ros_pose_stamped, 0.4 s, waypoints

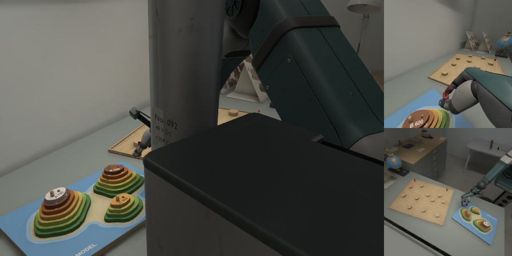R 239 666 117, -33 55 -77, 85 53 2, 2, tips 15 33 124, 16 57 125, 7 45 63. Base. Camera -224 -1 541, 64 65 -40, 72 -70 3
pose: {position: {x: 0.2385, y: 0.6658, z: 0.1171}, orientation: {x: -0.452, y: -0.824, z: -0.172, w: 0.294}}
gripper: {position: 0.0024}
thumb: {thumb_x: 0.0154, thumb_y: 0.0335, thumb_z: 0.1238}
index: {index_x: 0.0160, index_y: 0.0566, index_z: 0.1253}
middle: {middle_x: 0.0065, middle_y: 0.0451, middle_z: 0.0626}
base: {forward: 0.0000, left: 0.0000, turn_left: 0.000}

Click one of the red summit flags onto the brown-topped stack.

pose: {position: {x: 0.1646, y: 0.6869, z: 0.1331}, orientation: {x: -0.409, y: -0.847, z: -0.153, w: 0.304}}
gripper: {position: 0.0000}
thumb: {thumb_x: 0.0161, thumb_y: 0.0404, thumb_z: 0.1219}
index: {index_x: 0.0169, index_y: 0.0491, index_z: 0.1226}
middle: {middle_x: 0.0065, middle_y: 0.0450, middle_z: 0.0624}
